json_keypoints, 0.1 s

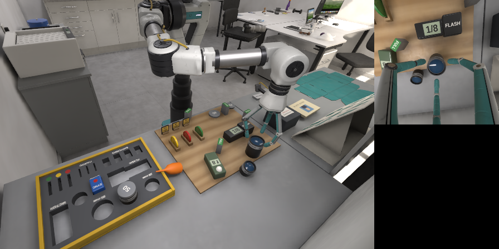R 666 -47 103, 0 0 -100, 61 79 0, 69, tips 0 -40 199, 35 20 200, -35 21 200. Base. Camera 955 -567 598, -63 42 -65, 51 86 5
{"arm": {"points": [666.8, -47.6, 223.3, 639.3, -82.6, 103.4, 693.3, -12.4, 103.2], "thumb": [0.0, -40.3, 199.2], "index": [35.4, 20.4, 199.7], "middle": [-35.2, 20.7, 199.6]}, "base": [0.0, 0.0, 0.000]}

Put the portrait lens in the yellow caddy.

{"arm": {"points": [668.3, -48.7, 212.6, 641.1, -83.4, 92.7, 694.5, -14.0, 92.5], "thumb": [0.0, -39.7, 199.2], "index": [33.9, 19.8, 199.8], "middle": [-34.7, 20.0, 199.7]}, "base": [0.0, 0.2, 0.000]}
